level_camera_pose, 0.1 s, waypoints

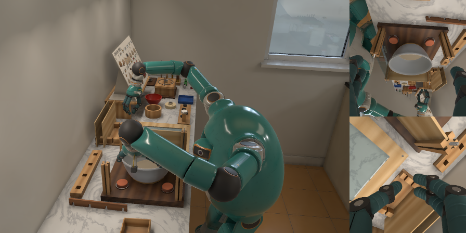R -210 765 1540, -18 97 -15, -72 -23 -65, 17, tips 0 -17 146, 12 16 146, -12 17 147. L -100 656 928, 5 82 57, -100 0 7, 126, tips 0 75 145, 12 -74 146, -12 -74 147. Base. Camera 1847, 2 46 89, 100 -3 0
R448691635482597485428477435017t500500500i500500500m500500500 L475664482505582557400500507126t500500500i500500500m500500500 B500500500

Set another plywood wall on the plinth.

R426692655476597496406475476017t500500501 L475664482505582557400500508126t500500501i500501500m500499500
